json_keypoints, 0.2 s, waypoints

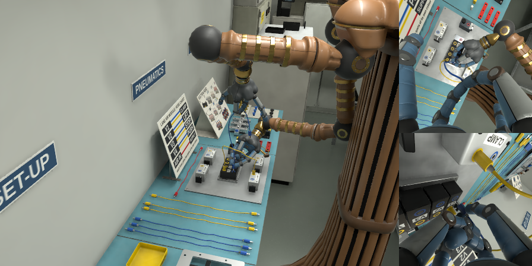R 477 -173 104, 42 72 -55, 28 47 84, 0, tips 0 24 140, 13 0 180, 0 -22 103, -14 0 180. L 459 -145 409, 0 -38 -92, -31 -88 36, 0, tips 0 7 163, 115 0 177, 0 -8 163, -116 0 177. Base. Camera 252 1447 1071, 22 -87 -44, -97 -26 2
{"right": {"points": [427.4, -260.1, 170.4, 474.5, -177.8, 96.1, 480.1, -168.3, 112.8], "thumb": [0.0, 24.1, 140.4], "index": [12.7, 0.0, 179.5], "middle": [0.0, -21.6, 103.5], "ring": [-14.2, 0.3, 180.0]}, "left": {"points": [458.5, -98.8, 519.8, 455.6, -153.5, 412.5, 461.8, -135.9, 405.2], "thumb": [0.0, 7.2, 163.2], "index": [115.3, 0.1, 176.9], "middle": [0.2, -7.6, 162.6], "ring": [-116.0, 0.1, 176.7]}, "base": [0.0, 0.0, 0.000]}

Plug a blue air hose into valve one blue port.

{"right": {"points": [427.1, -259.9, 166.2, 474.7, -177.5, 92.3, 480.1, -168.1, 109.1], "thumb": [0.0, 36.9, 118.6], "index": [-4.2, 0.2, 169.6], "middle": [0.0, -24.1, 107.8], "ring": [3.4, 0.4, 170.1]}, "left": {"points": [458.5, -98.0, 516.5, 455.6, -152.7, 409.2, 461.7, -135.1, 402.0], "thumb": [0.0, -12.6, 144.4], "index": [116.0, 0.1, 176.9], "middle": [0.1, 21.6, 132.4], "ring": [-116.1, 0.1, 176.5]}, "base": [-0.1, 0.0, 0.000]}
